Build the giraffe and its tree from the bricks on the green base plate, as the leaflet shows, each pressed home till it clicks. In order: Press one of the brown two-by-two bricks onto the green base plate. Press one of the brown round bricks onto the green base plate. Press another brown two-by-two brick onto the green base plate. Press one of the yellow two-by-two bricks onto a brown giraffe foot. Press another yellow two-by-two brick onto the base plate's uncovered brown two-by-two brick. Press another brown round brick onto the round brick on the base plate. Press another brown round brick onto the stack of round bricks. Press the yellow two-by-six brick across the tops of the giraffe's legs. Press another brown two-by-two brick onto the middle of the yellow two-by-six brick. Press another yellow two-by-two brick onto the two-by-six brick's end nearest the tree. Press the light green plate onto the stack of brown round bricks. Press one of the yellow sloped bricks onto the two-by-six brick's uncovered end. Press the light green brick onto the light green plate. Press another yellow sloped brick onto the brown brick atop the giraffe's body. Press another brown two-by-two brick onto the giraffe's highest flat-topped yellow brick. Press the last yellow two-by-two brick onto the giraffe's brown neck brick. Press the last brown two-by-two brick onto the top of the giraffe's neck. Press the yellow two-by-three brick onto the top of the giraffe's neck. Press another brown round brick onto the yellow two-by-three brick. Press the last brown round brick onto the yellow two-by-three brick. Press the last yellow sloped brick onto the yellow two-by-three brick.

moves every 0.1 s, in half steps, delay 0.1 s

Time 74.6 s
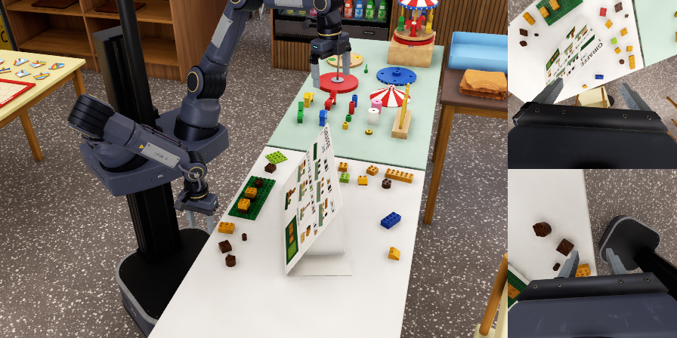C536 R450762539500600500407500538052e394652524 L551669592507599491579500561110e490619650

R557516447 L536570511498496499460
R569518436 L545584516499496497500
R566518437 L548592515497496497500
R558516443 L550596516497496497460
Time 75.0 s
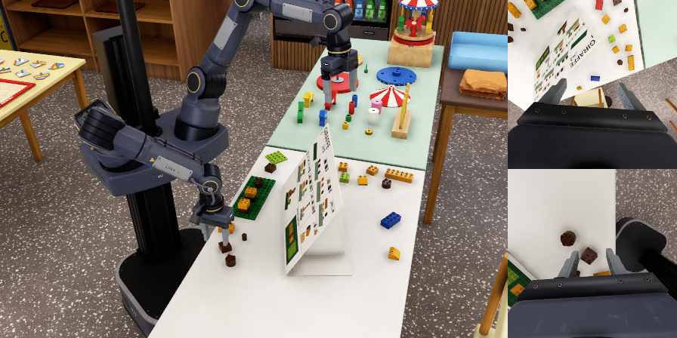C536 R464767526500600500408500538052e401662522 L561687594508599490577500564082e494622649

R540512460 L550592516497496497470
R525506474 L550592516497496497500
R512502489 L548592515497496497500
L548594515497496497500
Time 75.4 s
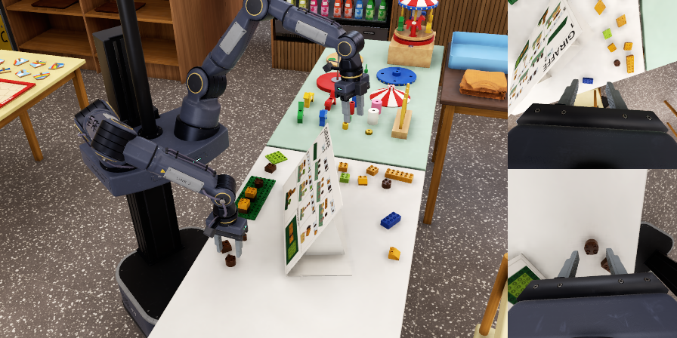C536 R471769520500600500408500538052e405667521 L573708598510599488575500566052e503628645

L548592515499496497500
L550592516499496497500
R498498499 L550590514497496497500
L550592516497496495500
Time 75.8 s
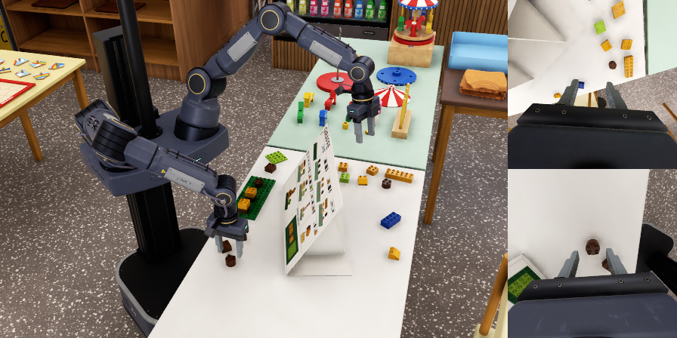C536 R471769520500600500407500538052e405667521 L584730601512598487573500568052e514639642

L548592515497496495500
L548594515497496497500
L548592515497496497500
L548590515499496497500
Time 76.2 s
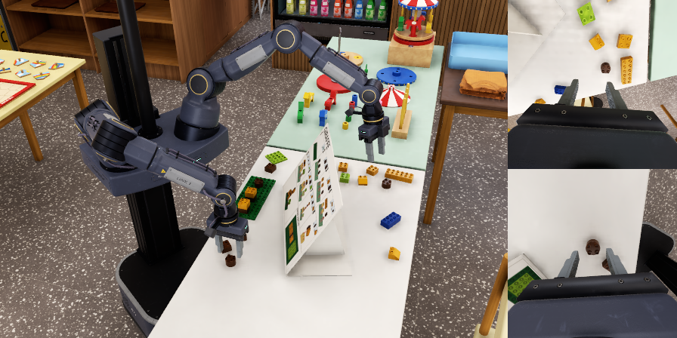C536 R471768520500600500407500538052e405667521 L596751604514598485571500570052e524655640

L542580513499496497500
L537566510
L525544506499498497500
L513528504499498497500
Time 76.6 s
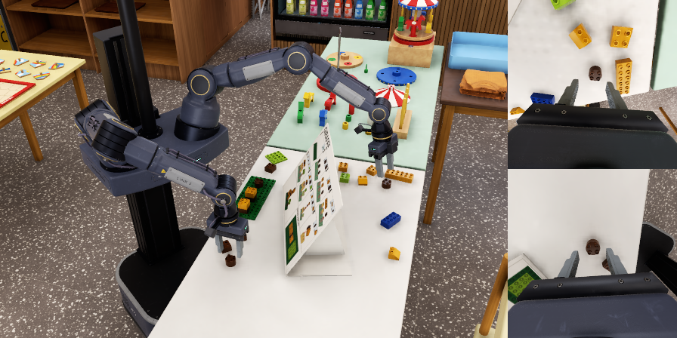C536 R471768520500600500407500538052e405667521 L604766606515598485569500572052e530671639

L505512504
hold
hold
hold
hold
